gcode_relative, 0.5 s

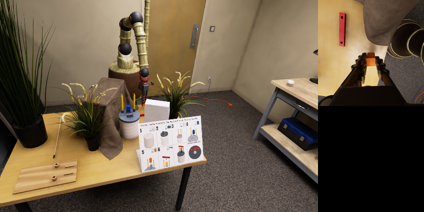R 363 276 76, 1 0 -100, -78 -63 -1, 25. Base. Camera 1749 576 943, -84 -9 -54, -16 98 7

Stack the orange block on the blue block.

G91 G1 X76.1 Y-7.3 Z87.5 A-0.3 B0.0 C-2.3 S14.6
